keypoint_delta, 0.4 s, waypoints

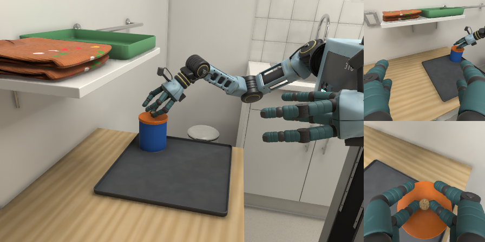R -88 348 915, -70 67 -24, -32 0 95, 30, tips 19 -23 131, 19 23 131, -19 15 130, -19 -15 130. L 176 163 435, -82 27 50, 53 5 85, 112, tips 19 66 131, 19 -66 131, -19 -66 131, -19 66 131. Base. Camera 499, 2 39 92, 100 -6 0

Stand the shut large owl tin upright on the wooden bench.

R498513499500502505503502497t500500500i500500500m500488495r500513495 L499500500500500500500501500 B500500500
